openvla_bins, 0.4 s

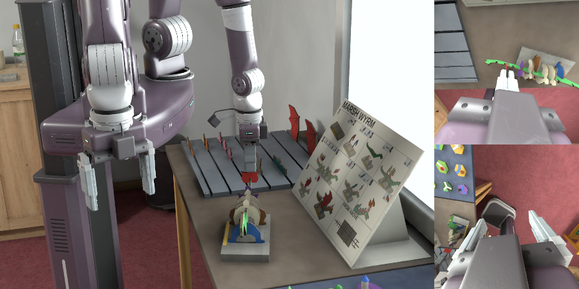R -165 84 1025, 4 94 35, -85 22 -49, 94. L 85 55 1539, 5 93 36, -2 36 -93, 4. Base. Camera 719, -4 -94 -35

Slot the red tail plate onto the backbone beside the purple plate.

128 128 128 128 128 128 255 125 139 121 128 139 131 0 128 128 128
